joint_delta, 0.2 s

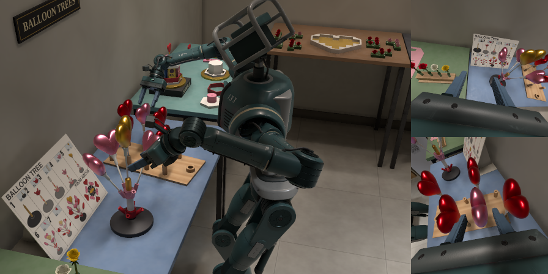R joints 105 80 -122 79 -33 64 -88, 471 -426 236, 31 68 -67, 91 -42 -1, 57. L joints 58 112 -36 113 -55 57 -17, 401 426 482, 72 -32 -62, -40 -91 0, 57. Torso joints 433. Base. Camera 239 1537 1217, -2 -86 -51, -100 1 1

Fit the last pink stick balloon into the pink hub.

R492497499509498482499497
